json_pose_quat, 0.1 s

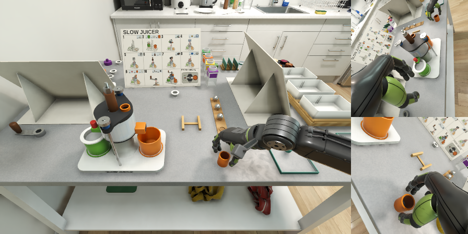R 452 -162 862, -2 3 -100, 86 50 0, 50, tips 15 14 125, 24 79 126, 7 80 125, -10 40 66, -22 39 60. L 388 414 1127, 0 0 -100, -57 82 0, 33, tips 15 -23 125, 24 -71 125, 7 -71 125, -10 -40 66, -21 -40 59. Base. Head 0 41. Camera 106 1 1338, 75 0 -66, 0 -100 0
{"right": {"position": [0.452, -0.162, 0.862], "rotation": [0.015, -0.498, -0.867, -0.008], "gripper": 0.050, "thumb": [0.015, 0.014, 0.125], "index": [0.024, 0.079, 0.126], "middle": [0.007, 0.080, 0.125], "ring": [-0.010, 0.040, 0.066], "little": [-0.022, 0.039, 0.060]}, "left": {"position": [0.388, 0.414, 1.127], "rotation": [0.001, 0.298, -0.955, 0.000], "gripper": 0.033, "thumb": [0.015, -0.023, 0.125], "index": [0.024, -0.071, 0.125], "middle": [0.007, -0.071, 0.125], "ring": [-0.010, -0.040, 0.066], "little": [-0.021, -0.040, 0.059]}, "base": [0.000, 0.000, 0.000], "head": [0.000, 0.722]}

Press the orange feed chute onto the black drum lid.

{"right": {"position": [0.452, -0.163, 0.858], "rotation": [0.013, -0.499, -0.867, -0.011], "index": [0.024, 0.080, 0.126], "ring": [-0.010, 0.041, 0.066], "little": [-0.021, 0.040, 0.059]}, "left": {"position": [0.387, 0.414, 1.128], "index": [0.024, -0.072, 0.126]}, "head": [-0.002, 0.723]}
